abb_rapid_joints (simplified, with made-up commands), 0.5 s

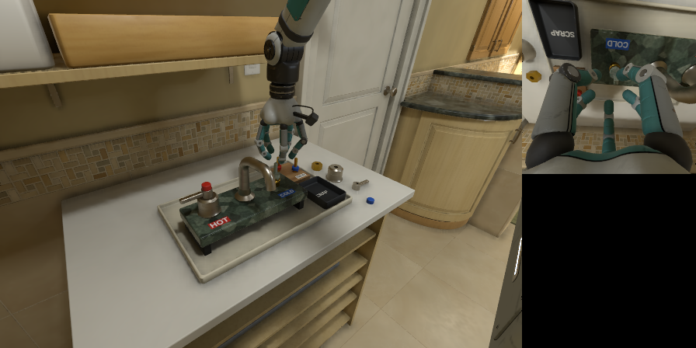R joints 14 44 95 0 40 -45, 613 -133 167, 0 0 -100, 85 52 0, 48, tips 0 -32 147, 31 -10 147, 19 26 147, -19 26 147, -30 -10 147. Torso joints 861. Base. Camera 205 346 469, 61 -61 -51, -71 -71 0
MoveAbsJ [13.6,44.4,95.2,-0.2,40.2,-45.0], v10, fine, tool0;
g_MoveTo 47.8;
Set_thumb [0.0,-31.9,146.8];
Set_index [30.6,-10.3,146.9];
Set_middle [18.9,25.7,146.5];
Set_ring [-18.9,25.7,146.6];
Set_little [-30.1,-10.2,146.5];
Set_torso [860.5];
Set_base [0.0,0.0,0.0];

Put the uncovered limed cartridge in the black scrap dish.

MoveAbsJ [12.2,48.8,94.5,-0.3,36.7,-38.6], v100, fine, tool0;
Set_thumb [0.0,-31.7,146.7];
Set_index [30.9,-10.1,146.4];
Set_middle [19.1,26.1,146.5];
Set_ring [-18.7,25.5,146.6];
Set_little [-30.0,-10.1,146.5];
